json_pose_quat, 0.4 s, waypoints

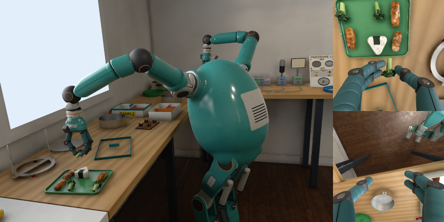R 398 -388 244, 8 3 -100, -34 94 0, 70, tips 0 -44 146, 12 43 147, -12 43 147. L 167 739 86, -3 4 -100, 85 53 0, 22, tips 0 22 146, 12 -14 146, -12 -21 146. Base. Camera -839 1177 507, 71 -66 -26, -69 -72 -7
{"right": {"position": [0.398, -0.388, 0.244], "rotation": [0.042, -0.173, 0.984, 0.005], "gripper": 0.070, "thumb": [0.000, -0.044, 0.146], "index": [0.012, 0.043, 0.147], "middle": [-0.012, 0.043, 0.147]}, "left": {"position": [0.167, 0.739, 0.086], "rotation": [0.022, -0.483, -0.875, -0.010], "gripper": 0.022, "thumb": [0.000, 0.022, 0.146], "index": [0.012, -0.014, 0.146], "middle": [-0.012, -0.021, 0.146]}, "base": [0.000, 0.000, 0.000]}

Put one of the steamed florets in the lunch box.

{"right": {"rotation": [0.042, -0.173, 0.984, 0.006]}, "left": {"position": [0.285, 0.659, 0.084], "rotation": [0.034, -0.587, -0.809, -0.011], "gripper": 0.007, "thumb": [0.000, 0.016, 0.144], "index": [0.012, -0.011, 0.145], "middle": [-0.012, -0.016, 0.145]}}
